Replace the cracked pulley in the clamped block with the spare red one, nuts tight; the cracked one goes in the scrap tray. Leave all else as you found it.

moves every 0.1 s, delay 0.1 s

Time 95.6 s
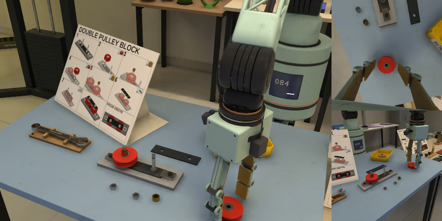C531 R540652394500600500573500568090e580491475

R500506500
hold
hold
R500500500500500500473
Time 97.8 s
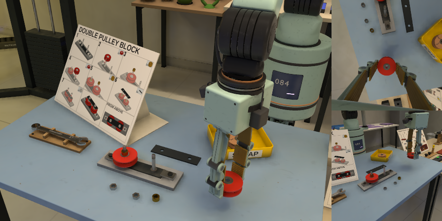C531 R535631398499600500570501571069e579479485

R458499530500490499500
R457499531500490500500
R458498531500491501500
R458499530501491501500
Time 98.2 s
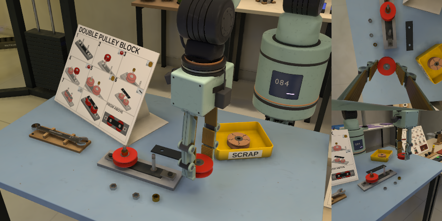C531 R519630409501600499560500580069e571478491

R458500530501490501500
R460501529501490501500
R466502525501492501500
R474504519501494501500
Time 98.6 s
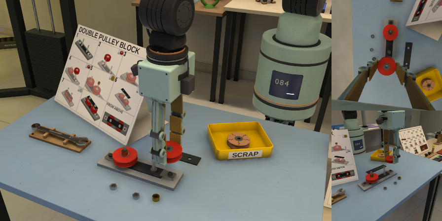C531 R500630424501600500546500589069e559478499

R485509511
R494510505500499502500
R499507501
R501502500
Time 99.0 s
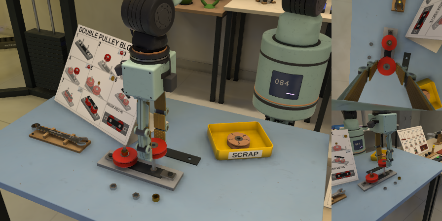C531 R494634428501600500543500590069e556480500

hold
hold
R500503499
R500507499
